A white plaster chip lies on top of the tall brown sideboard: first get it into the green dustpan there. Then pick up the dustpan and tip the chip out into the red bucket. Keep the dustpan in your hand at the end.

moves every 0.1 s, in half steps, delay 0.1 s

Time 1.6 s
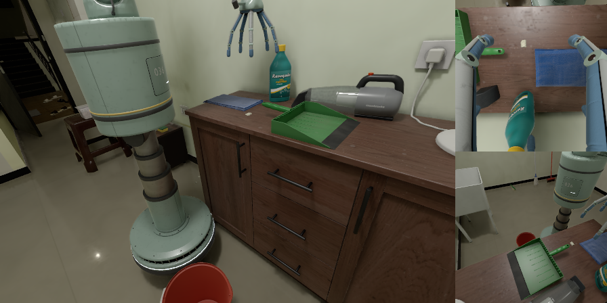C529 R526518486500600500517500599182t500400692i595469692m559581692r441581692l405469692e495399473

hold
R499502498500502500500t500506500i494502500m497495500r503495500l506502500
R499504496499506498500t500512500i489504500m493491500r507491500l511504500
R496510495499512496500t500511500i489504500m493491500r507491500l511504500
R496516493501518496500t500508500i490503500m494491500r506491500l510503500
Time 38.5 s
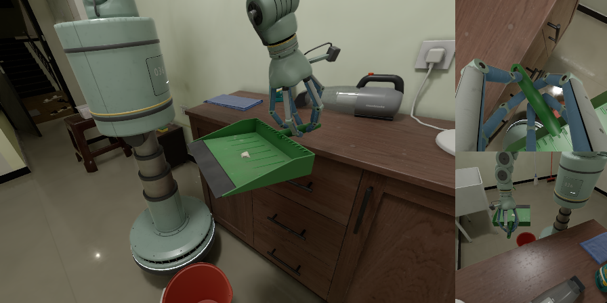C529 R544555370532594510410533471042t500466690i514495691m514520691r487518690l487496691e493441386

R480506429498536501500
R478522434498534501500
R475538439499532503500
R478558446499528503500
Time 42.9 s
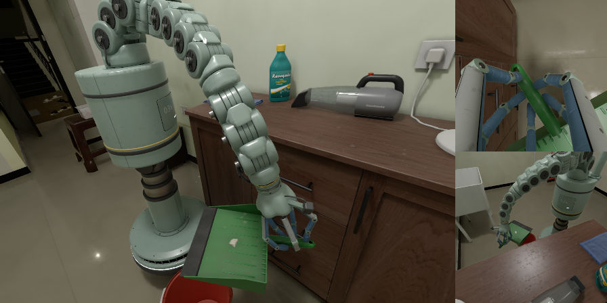C529 R533624342532595494407533518042t500466690i514495691m514520691r487518690l487496691e489510375

R498510501i451515469m472460475r529459473l547514471
Ri451515469m472460475r529459473l547514471
Ri451515469m472460475r529459472l547514470
Ri451515469m472460475r529459472l547514470e503498503
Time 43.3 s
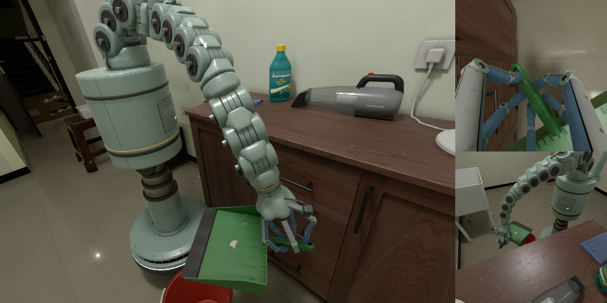C529 R533626342532595494407533518042t500466690i514495691m514520691r487518690l487496691e489512375

R498506501i451514469m472460475r529459472l547514470e503506503
R498516501i450514469m472460475r529459473l547514471e503516503
R500524500i450514469m472460475r529459473l547514471e503524503
R500528500i450514469m472460475r529459472l547514470e503528501
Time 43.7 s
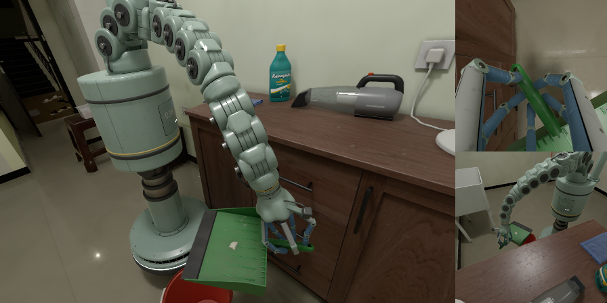C529 R533629342532595494407532518042t500466690i514495691m514520691r487518690l487496691e489513375

R500528500i451514469m472460475r529459472l547514470e501528504
Ri450514469m472460475r529459472l547514470
Ri450514469m472460475r529459472l547514470e503502503
R498514501i450514469m472460475r529459472l547513470e503514503
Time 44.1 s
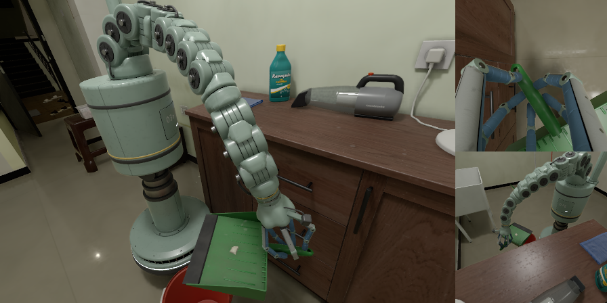C529 R533633342532595494407533518042t500466690i514495691m514520691r487518690l487496691e489519375

R499530503i450514469m472460475r529459472l547513470
Ri450514469m472460475r529459472l547513470
Ri450514469m472460475l547513471e503504501
R498502501i450514469m472460475l547513471e503500501
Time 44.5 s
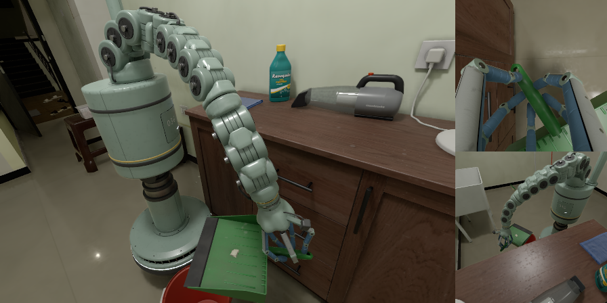C529 R533637342532595494407533518042t500466690i514495691m514520691r487518690l487496691e489523375

R498512501i450514469m472460475r529459472l547513470e503510501
R500518500i450514469m472460475r529459472l547513470e503518503
R500522500i450514469m472460475r529459472l547513470
Ri450514469m472460475r529459472l547513470
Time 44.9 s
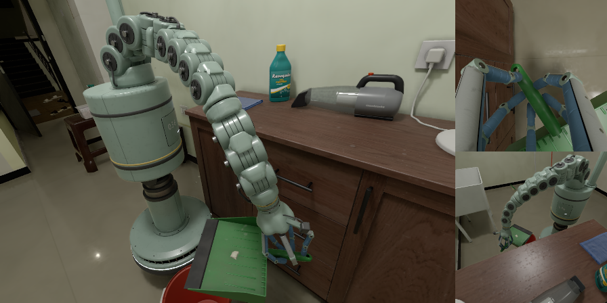C529 R533640342532595494407532518042t500466690i514495691m514520691r487518690l487496691e489525375

Ri450514469m472460475r529459472l547513470
Ri450514469m472460475r529459472l547513470e503498501
R498504501i450514469m472460475r529459472l547513470e503504501
R498510501i450514469m472460475r529459472l547513471e503510503
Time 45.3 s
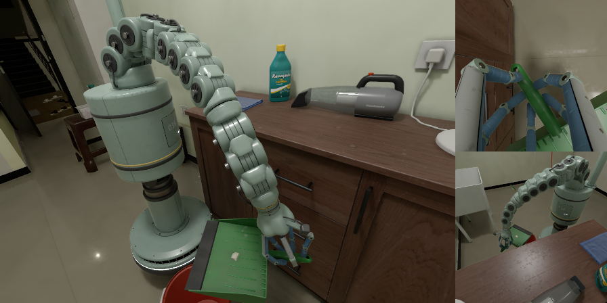C529 R533641342532595494407532518042t500466690i514495691m514520691r487518690l487496691e489527375

R500520500i450514469m472460475r529459472l547513471
Ri450514469m472460475r529459472l547513470e503514503
R500510500i450514469m472460475r529459472l547513470e503510501
R498510501i450514469m472460475r529459472l547513471e503508501
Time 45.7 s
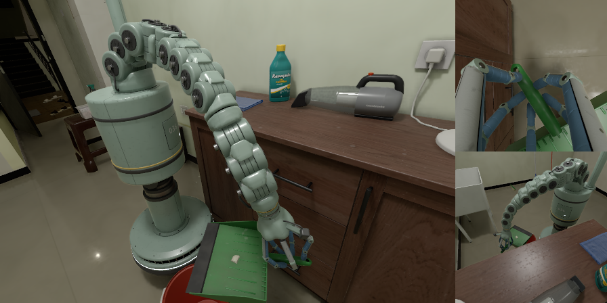C529 R533644342532595494407532518042t500466690i514495691m514520691r487518690l487496691e489530375

R498522501i450514469m472460475r529459472l547513471e501520504
R499520503i450514469m472460475r529459472l547513471
R500508500i450514469m472460475r529459472l547513471
Ri450514469m472460475r529459472l547513471e503500503
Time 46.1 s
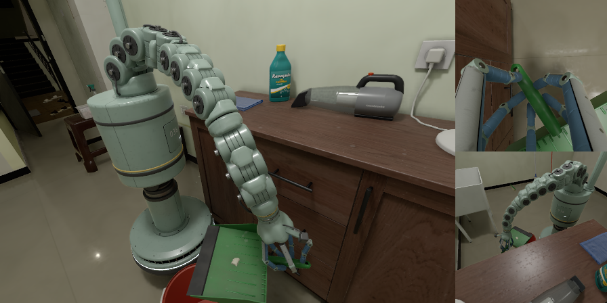C529 R533648342532595494407532518042t500466690i514495691m514520691r487518690l487496691e489533375

R498510501i450514469m472460475r529459472l547513471e503508503
R499520503i450514469m472460475r529459472l547513471e503518503
R500522500i450514469m472460475r529459472l547513471
Ri450514469m472460475r529459472l547513471
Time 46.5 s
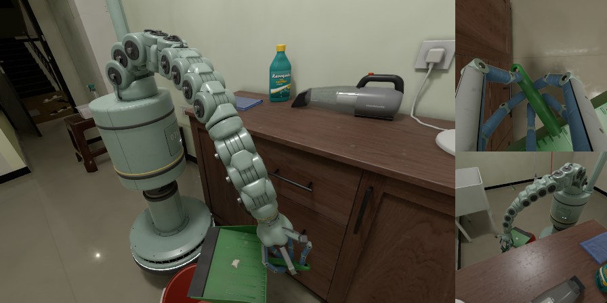C529 R533651342532595494407532518042t500466690i514495691m514520691r487518690l487496691e489536375

Ri450514469m472460475r529458472l547513471e503502503
R499510503i450514469m472460475r529458472l547513471e503510503
R499514503i450514469m472460475r529458472l547513471e503512503
R500516500i450514469m472460475r529458472l547513471
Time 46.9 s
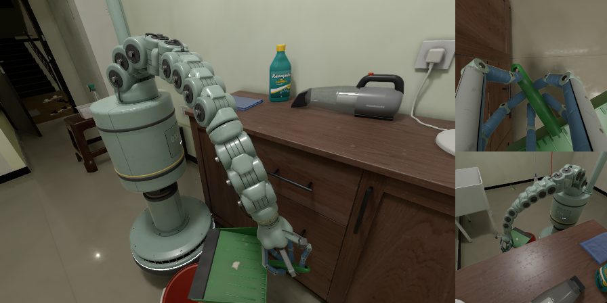C529 R533653342532595494407532518042t500466690i514495691m514520691r487518690l487496691e489539375

Ri450514469m472460475r529458472l547513471
Ri450514469m472460475r529458472l547513471
Ri450514469m472460475r529458472l547513471e503498503
R499508503i450514469m472460475r529458472l547513471e503506503
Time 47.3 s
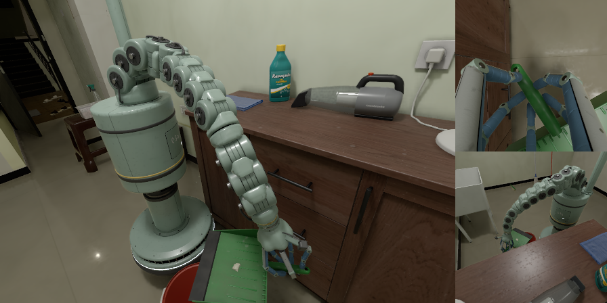C529 R533655342532595494407533518042t500466690i514495691m514520691r487518690l487496691e489541375

R499512503i450514469m472460475r529458472l547513471e503510503
R500508500i450514469m472460475r529458472l547513471
R500502500i450514469m472460475r529458472l547513471e503502501
Rt500532488i450514469m472460475r529458472l547513471
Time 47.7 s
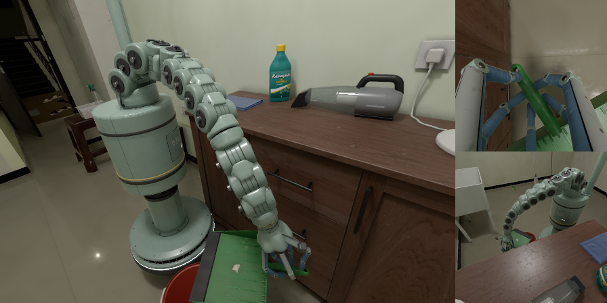C529 R533657342532595494407532518042t500466690i514495691m514520691r487518690l487496691e489542375

Ri450514469m472460475r529458472l547513471
Ri450514469m472460475r529458472l547513471
Ri450514469m472460475r528458472l547513471
R497496499500500500500i450514469m472460475r528458472l547513471
R496492499499500498500i450514469m472460475r528458472l547513471
R492484501500500494500i450514469m472460475r528458472l547513471
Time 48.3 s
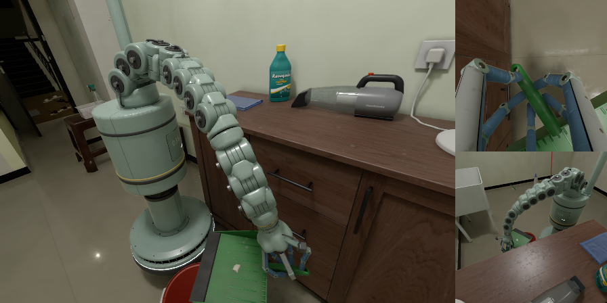C529 R533657342532594494407533518042t500466690i514495691m514520691r487518690l487496691e489542375

R487474504499500490500i450514469m472460475r528458472l547513471
R477464508497500486500i450514469m472460475r528458472l547513471
R472458505497500480500i450514469m472460475r529458472l547513471
R471452508496498476500i450514469m472460475r529458472l548513471
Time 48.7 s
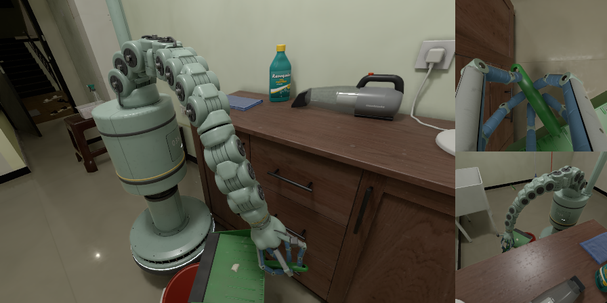C529 R531652342540591492411541517042t500467690i514495691m514520691r487519690l487496691e484535371

R470450510495498474500i450514469m472460475r528458472l548513471e430470498
R469448508495498474500i450514469m472460475r528458472l547513471e425474489
R468446506495498472500i450514469m472460475r528458472l547513471e416478484
R465450510495498474500i450514469m472460475r528458472l547513471e413484479
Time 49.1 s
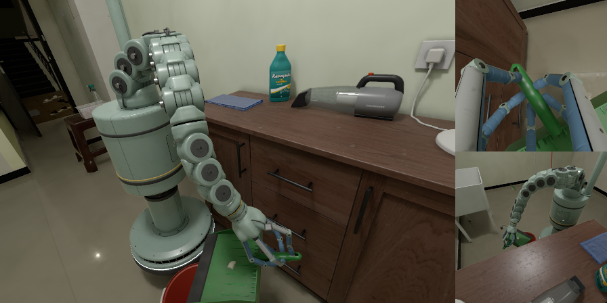C529 R526640343559580488421560515042t500466690i514495691m514520691r487518690l487496691e469529372

R460454505495500474500i450514469m472460475r528458472l548513471e406492472
R456458508497498472500i450514469m472460475r528458472l548513471e403502469
R446464510497498473500i450514469m472460475r528458472l548513471e399512469
R442468511495498474500i450514469m472460475r528458472l548513471e399520469
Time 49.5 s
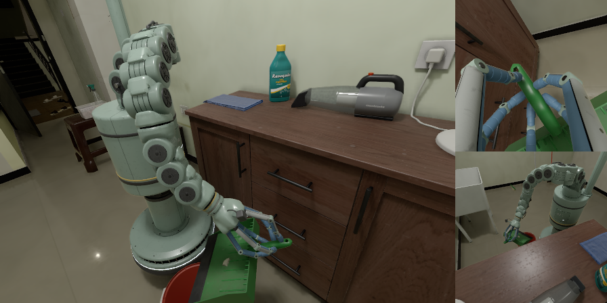C529 R519629345574565485436576513042t500466690i514495691m514520691r487518690l487496691e449528369

R439472512495498474500i450514469m472460475r528458472l548513471e399528469
R436472511497496473500i450514469m472460476r528458472l548513471e401530470
R435476513497496473500i450514469m472460475r528458472l548513471e406538472
R434474512495498474500i450514469m472460475r528458472l548513471e408540478
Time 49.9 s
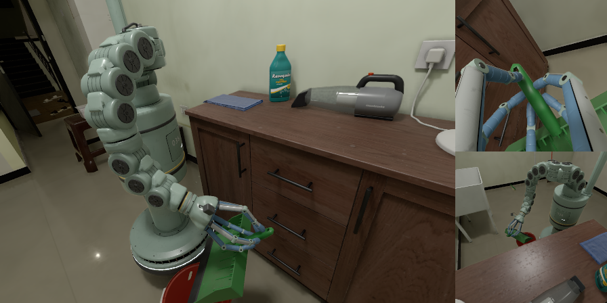C529 R507622347586548483453588509042t500466690i514495691m514520691r487518690l487496691e428533364

R439474512495498474500i450514469m473460475r528458472l548512471e419540485
R439474514497496473500i450514469m473460476r528458472l548512471e431540496
R441474513497498473500i450514469m473460476r528458472l548512471e442542503
R441474512495498474500i450514469m473460475r528458472l548512471e444544504
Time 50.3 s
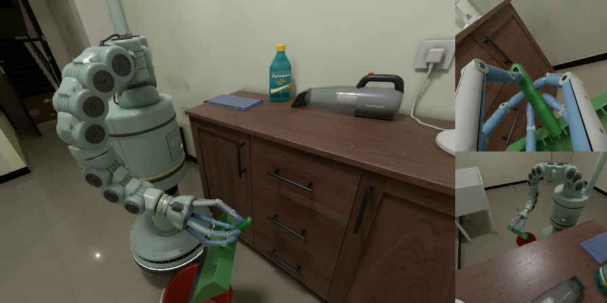C529 R493614349595527482474596505041t500466690i514495691m514520691r487518690l487496691e407543363

R439474512495498474500i450514469m473460475r528458472l548512471e442546498
R441472513495500474500i450513469m473460475r528458472l548512471e446550497
R440472510495500472500i450513468m473460475r528458472l548512470e448552496
R440476510495498472500i450513469m473460475r528458472l548512471e449554494
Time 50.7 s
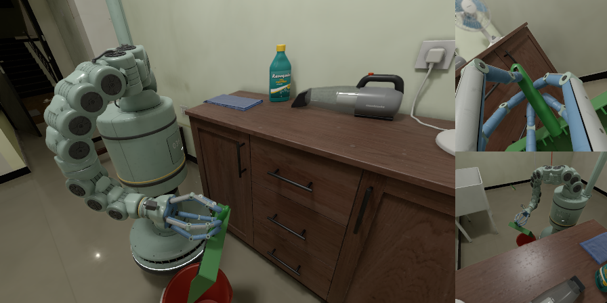C529 R483608352598509481491600502041t500467690i514495691m514520691r487518690l487496691e397549364

R439478508496500476500i450513469m473460476r528458473l548512471
R435484503496502482500i450513469m473460476r528459473l547512471
R448482503496500482500i450513469m473460476r528458473l548512471e434538505
R468486506497500484500i450513469m473460476r528459473l548512471e431542502
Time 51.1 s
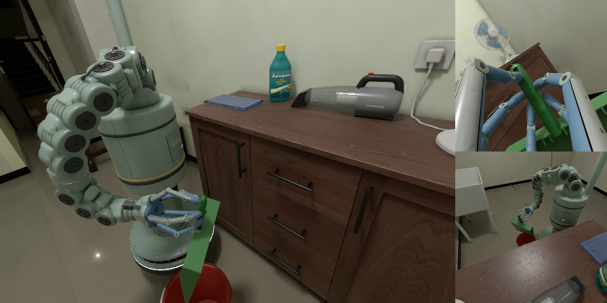C529 R470601354598489481510599498041t500466690i514495691m514520691r487518690l487496691e388559365

R474486505498500488500i450513469m473460476r528458473l548512471e436532505
R487494504498500494500i450513469m473460476r528459473l548512471e462520506
R494494502i450513469m473460476r528459473l548512471e484510503
Ri450513469m473460476r528459473l548512471e492502501
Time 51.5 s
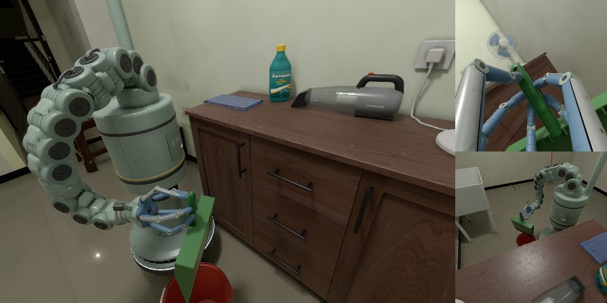C529 R465598355596480482520598496041t500467690i514495691m514520690r487518690l487496691e377565366

R499498498i450513469m473460476r528459473l548512471
Ri450513469m473460476r528459473l548512471
Ri450513469m473459476r528459473l548512471
Ri450513469m473459476r528459473l548512471
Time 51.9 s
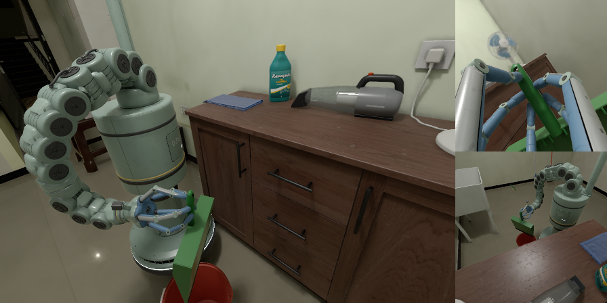C529 R465598355596480482519598496041t500467690i514495691m514520691r487518690l487496691e376564366

R501500502499500498500i450513469m473459476r528459473l548512471
Ri450513469m473460476r528459473l548512471
Ri450513469m473460476r528459473l548512471
Ri450513469m473460476r528459473l548512471
Ri450513469m473459476r528459473l548512471
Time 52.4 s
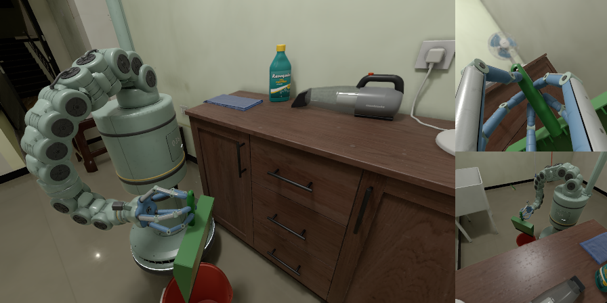C529 R465598355596479482520598496041t500467690i514495691m514520691r487518690l487496691e376565366

Ri450513469m473459476r528459473l548512471
Ri450513469m473460476r528459473l548512471
Ri450513469m473460476r528459473l548512471
Ri450513469m473460476r528459473l548512471
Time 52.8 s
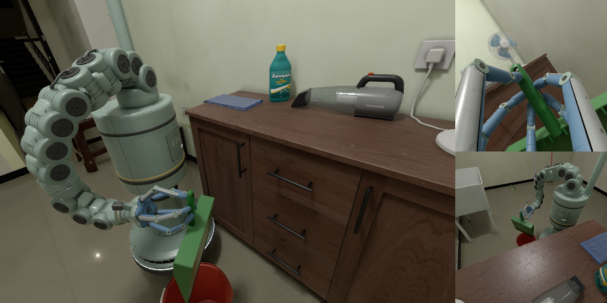C529 R465598355596479482520598496041t500467690i514495691m514520691r487518690l487496691e376565366

Ri450513469m473460476r528459473l548512471
Ri450513469m473460476r528459473l548512471
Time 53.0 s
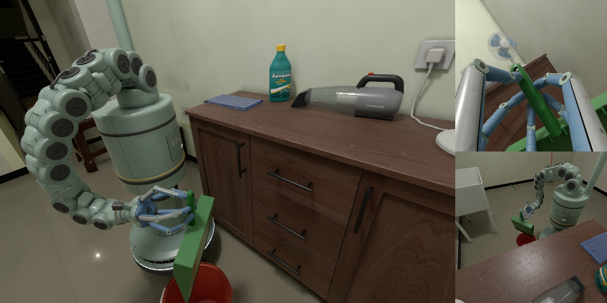C529 R465598355596479482520598496041t500467690i514495691m514520691r487518690l487496691e376565366

Ri450513469m473460476r528459473l548512471
Ri450513469m473460476r528459473l548512471
Ri450513469m473460476r528459473l548512471
Ri450513469m473460476r528459473l548512471
Ri450513469m473460476r528459473l548512471
Ri450513469m473460476r528459473l548512471
Ri450513469m473460476r528459473l548512471
Rt500533488i450513469m473460476r528459473l548512471
Ri450513469m473460476r528459473l548512471
Ri450513469m473460476r528459473l548512471
Ri450513469m473460476r528459473l548512471
Ri450513469m473460476r528459473l548512471
Ri450513469m473460476r528459473l548512471
Ri450513469m473460476r528459473l548512471
Ri450513469m473460476r528459473l548512471
Ri450513469m473460476r528459473l548512471
Ri450513469m473460476r528459473l548512471
Ri450513469m473460476r528459473l548512471
Ri450513469m473460476r528459473l548512471
Ri450513469m473460476r528459473l548512471
Ri450513468m473460476r528459473l548512470
Ri450513468m473460476r528459473l548512470
Ri450513468m473460476r528459473l548512470
Ri450513469m474460476r528459473l548512471
Ri450513469m474460476r527459473l548512471
Ri450513468m474460476r527459473l548512470
Ri450513468m474460476r527459473l548512470
Ri450513469m474460476r527459474l548511471
Ri450513469m474460476r527459474l548511471
Ri450513468m474460476r527459473l548511470
Ri450513468m474460476r527459473l548511470
Ri450513468m474460476r527459473l548511470
Ri450513469m474460476r527459474l548511471
Ri450513469m474460476r527459474l548511471
Ri450513468m474460476r527459473l548511470
Ri450513468m474460476r527459473l548511470
Ri450513468m474460476r527459473l548511470
Ri450513468m474460476r527459473l548511470
Rt500533487i450513468m474460476r527459473l548511470
Ri450513468m474460476r527459473l548511470
Ri450513468m474460476r527459473l548511470
Ri450513469m474460476r527459474l548511471
Ri450513469m474460476r527459474l548511471
Ri450513469m474460476r527459474l548511471
Ri450513468m474460476r527459473l548511470
Ri450513468m474460476r527459473l548511470
Ri450513469m474460476r527459474l548511471
Ri450513469m474460476r527459474l548511471
Ri450513469m474460476r527459474l548511471
Ri450513468m474460476r527459473l548511470
Ri450513468m474460476r527459474l548511470
Ri450513468m474460476r527460474l548511470
Ri450513468m474460476r527460474l548511470
Ri450513468m474460476r527460474l548511470
Ri450513468m474460476r527460474l548511470
Ri450513468m474460476r527460474l548511470
Ri450513468m474460476r527460474l548511470
Ri450513468m474460476r527460474l548511470
Ri450513468m474460476r527460474l548511470
Ri450513468m474460476r527460474l548511470
Ri450513468m474460476r527460474l548511470
Ri450513468m474460476r527460474l548511470
Ri450513468m474460476r527460474l548511470
Ri450513468m474460476r527460474l548511470
Ri450513468m474460476r527460474l548511470
Ri450513468m474460476r527460474l548511470
Ri450513468m474460476r527460474l548511470
Ri450513468m474460476r527460474l548511470
Ri450513468m474460476r527460474l548511470
Ri450513468m474460476r527460474l548511470
Ri450513468m474460476r527460474l548511470
Ri450513468m474460476r527460474l548511470
Ri450513468m474460476r527460474l548511470
Ri450513468m474460476r527460474l548511470
Ri450513468m474460476r527460474l548511470
Ri450513468m474460476r527460474l548511470
Ri450513468m474460476r527460474l548511470
Ri450513468m474460476r527460474l548511470
Ri450513468m474460476r527460474l548511470
Ri450513468m474460476r527460474l548511470
Ri450513468m474460476r527460474l548511470
Ri450513468m474460476r527460474l548511470
Ri450513468m474460476r527460474l548511470
Ri450513468m474460476r527460474l548511470
Ri450513468m474460476r527460474l548511470
Ri450513468m474460476r527460474l548511470
Ri450513468m474460476r527460474l548511470
Ri450513468m474460476r527460474l548511470
Ri450513468m475460476r527460474l548511470
Ri450513468m475460476r527460474l548511470
Ri450513468m475460476r527460474l548511470
Ri450512469m475460477r527460475l548511471
Ri450512469m475460477r527460475l548511471
Ri450512468m475460476r527460474l548511470
Ri450512468m475460476r527460474l548511470
Ri450512468m475460476r527460474l548511470
Ri450512469m475460477r527460475l548511471
Ri450512469m475460477r527460475l548511471
Ri450512469m475460477r527460475l548511471
Ri450512469m475460477r527460475l548511471
Ri450512469m475460477r527460475l548511471
Ri450512469m475460477r527460475l548511471
Ri450512469m475460477r527460475l548511471
Ri450512469m475460477r527460475l548511471
Ri450512469m475460477r527460475l548510471
Ri450512469m475460477r527460475l548510471
Ri450512469m475460477r527460475l548510471
Ri450512469m475460477r526460475l548510471
Ri450512469m475460477r526460475l548510471
Ri450512469m475460477r526460475l548510471
Ri450512468m475460476r526460475l548510470
Ri450512468m475460476r526460475l548510470
Ri450512469m475460477r526460475l548510471
Ri450512469m475460477r526460475l548510471
Ri450512469m475460477r526460475l548510471
Ri450512468m475460476r526460475l548510470
Ri450512468m475460476r526460475l548510470
Ri450512469m475460477r526460475l548510471
Ri450512469m475460477r526460475l548510471
Ri450512469m475460477r526460475l548510471
Ri450512468m475460476r526460475l548510470
Ri450512468m475460477r526460475l548510471
Ri450512468m475460477r526460475l548510471
Ri450512469m475460477r526460476l548510471
Ri450512469m475460477r526460476l548510471
Ri450512469m475460477r526460476l548510471
Ri450512468m475460477r526460475l548510471
Ri450512468m475460477r526460475l548510471
Ri450512469m475460477r526461476l548510471
Ri450512469m475460477r526461476l548510471
Ri450512469m475460477r526461476l548510471
Ri450512469m475460477r526461476l548510471
Ri450512469m475460477r526461476l548510471
Ri450512469m475460477r526461476l548510471
Ri450512469m475460477r526461476l548510471
Ri450512469m475460477r526461476l548510471
Ri450512469m475460477r526461476l548510471
Ri450512469m475460477r526461476l548510471
Ri450512469m475460477r526461476l548510471
Ri450512469m475460477r526461476l548510471
Ri450512469m475460477r526461476l548510471
done
